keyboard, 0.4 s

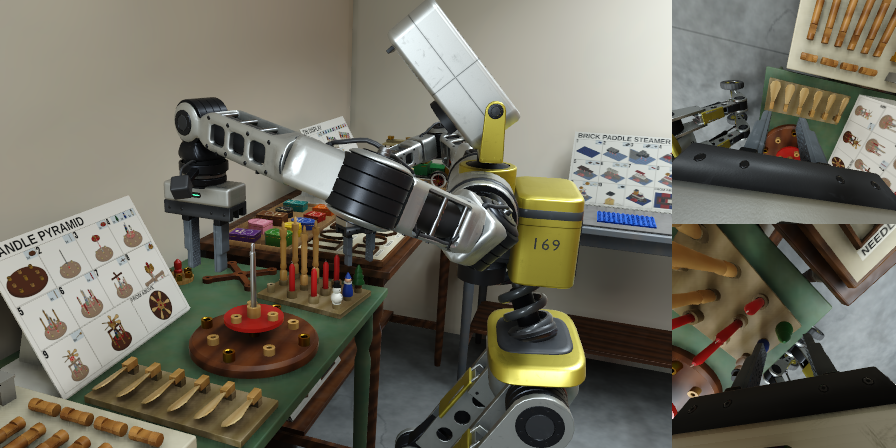R 67 538 1482, 0 100 1, 84 -1 55, 52. L -185 333 895, 0 100 0, -92 0 38, 36. Base. Camera 642, 1 29 96, 100 -2 0

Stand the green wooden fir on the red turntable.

R> d1 f30 k1
